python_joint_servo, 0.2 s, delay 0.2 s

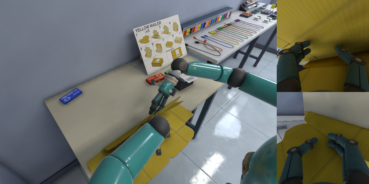R joints 103 36 -51 80 -73 68 -48, 532 124 892, -18 74 -64, 21 -61 -76, 26, tips 0 -22 145, 12 21 147, -12 20 147. L joints 135 88 -109 135 -103 46 137, 472 166 822, 35 -30 -89, 56 83 -6, 66, tips 0 42 146, 12 -41 147, -12 -41 146. Torso joints 335. Base. Camera 201 453 1444, 58 -44 -68, -60 -80 0
right.servo_j([1.792, 0.629, -0.884, 1.399, -1.267, 1.193, -0.836])
right.gripper.move(0.026)
right.move_thumb(0.000, -0.022, 0.145)
right.move_index(0.012, 0.021, 0.147)
right.move_middle(-0.012, 0.020, 0.147)
left.servo_j([2.347, 1.534, -1.907, 2.348, -1.805, 0.806, 2.399])
left.gripper.move(0.066)
left.move_thumb(0.000, 0.042, 0.146)
left.move_index(0.012, -0.041, 0.147)
left.move_middle(-0.012, -0.041, 0.146)
torso.move(0.335)
base.move(0.000, 0.000, 0.000)

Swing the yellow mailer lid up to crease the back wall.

right.servo_j([1.805, 0.559, -0.762, 0.998, -1.028, 1.281, -0.765])
right.gripper.move(0.070)
right.move_thumb(0.000, -0.039, 0.145)
right.move_index(0.012, 0.038, 0.147)
right.move_middle(-0.012, 0.057, 0.145)
left.servo_j([2.326, 1.519, -1.917, 2.341, -1.838, 0.795, 2.421])
left.gripper.move(0.065)
left.move_thumb(0.000, 0.040, 0.146)
left.move_index(0.012, -0.044, 0.147)
